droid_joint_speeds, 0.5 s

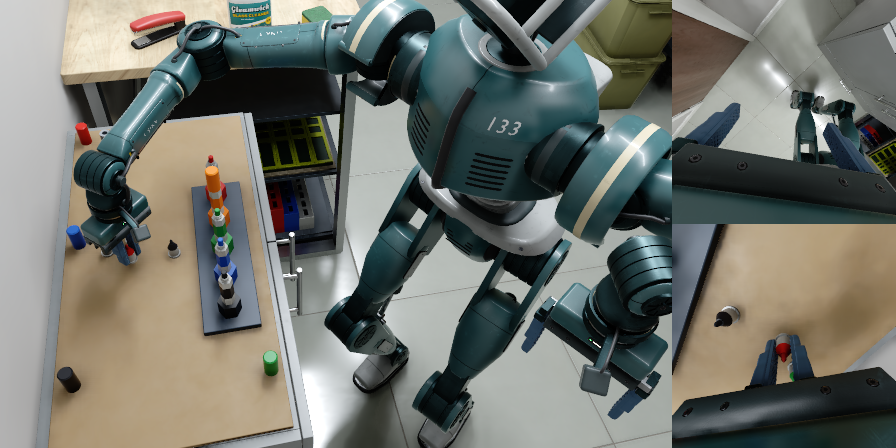R joints 75 56 -85 77 -97 81 -82, 519 -385 46, 0 -1 -100, 97 23 0, 18. L joints -2 110 22 130 -61 92 -136, 298 320 276, 0 0 -100, 0 -100 0, 110. Torso joints 377. Base. Camera 751 322 939, -48 -43 -77, -70 71 4

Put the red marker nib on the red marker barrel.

[0.13, 0.73, 0.12, 1.04, 0.13, 0.26, -0.94, 1.00, 0.00, 0.00, 0.00, 0.00, 0.00, 0.00, 0.00, 0.00, 0.000, 0.000, 0.000, 0.000]
